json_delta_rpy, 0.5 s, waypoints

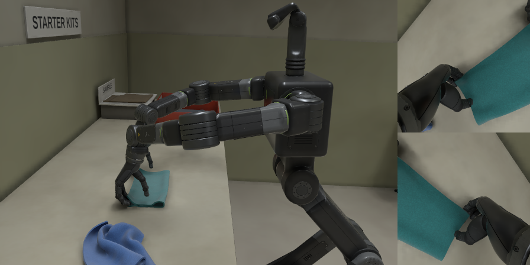R 547 -115 32, -42 -5 -91, 90 11 -42, 47, tips 15 15 124, 21 78 125, 4 77 125, -12 77 122, -27 80 109. L 528 125 31, -42 0 -91, -91 -1 42, 48, tips 15 -15 125, 21 -77 126, 4 -78 126, -12 -77 122, -28 -79 109. Base. Camera 320 1231 602, 1 -96 -29, -100 -2 4

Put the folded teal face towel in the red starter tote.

{"right": {"position": {"x": 30.4, "y": 3.4, "z": 32.6}, "rotation": {"roll": 0.0, "pitch": 0.1, "yaw": 0.0}, "grip": 0.50, "thumb": {"thumb_x": 0.0, "thumb_y": -0.1, "thumb_z": 0.1}, "index": {"index_x": -0.2, "index_y": 0.7, "index_z": 0.0}, "middle": {"middle_x": -0.1, "middle_y": 1.7, "middle_z": 0.1}, "ring": {"ring_x": 0.1, "ring_y": 2.0, "ring_z": -0.3}, "little": {"little_x": 0.0, "little_y": 0.7, "little_z": 0.0}}, "left": {"position": {"x": 30.1, "y": 0.8, "z": 32.6}, "rotation": {"roll": 0.0, "pitch": 0.1, "yaw": 0.1}, "grip": 0.51, "thumb": {"thumb_x": 0.0, "thumb_y": -0.1, "thumb_z": 0.1}, "index": {"index_x": 0.4, "index_y": -1.1, "index_z": -0.2}, "middle": {"middle_x": -0.1, "middle_y": -0.2, "middle_z": -0.1}, "ring": {"ring_x": 0.1, "ring_y": -1.9, "ring_z": -0.3}, "little": {"little_x": 0.7, "little_y": -2.0, "little_z": -0.2}}, "base": {"forward": 0.0, "left": 0.1, "turn_left": 0.0}}
